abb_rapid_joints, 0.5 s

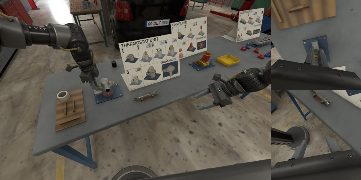R joints 96 83 -98 121 -58 19 -122, 412 -377 974, 16 55 -82, 96 -27 0, 64. L joints 113 13 -127 83 -60 25 59, 598 172 978, 0 0 -100, 98 -17 0, 16. Torso joints 736. Base. Head -7 48. Camera 129 -11 1430, 66 -8 -74, -12 -99 0
T_ROB_R: MoveAbsJ [95.7,83.0,-98.3,120.8,-58.1,19.2,-121.8], vmax, fine, tool0;
T_ROB_R: g_MoveTo 64.4;
T_ROB_L: MoveAbsJ [112.5,13.4,-127.4,83.4,-60.4,25.1,59.4], vmax, fine, tool0;
T_ROB_L: g_MoveTo 16.3;
Set_torso [736.1];
Set_base [0.0,0.0,0.0];
Set_head [-7.1,48.0];

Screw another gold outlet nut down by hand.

T_ROB_R: MoveAbsJ [95.7,83.1,-98.3,120.9,-58.1,19.2,-121.9], vmax, fine, tool0;
T_ROB_L: MoveAbsJ [112.3,12.2,-126.8,82.7,-60.7,25.4,60.0], vmax, fine, tool0;
Set_base [-0.1,0.0,0.0];
Set_head [-7.1,47.8];
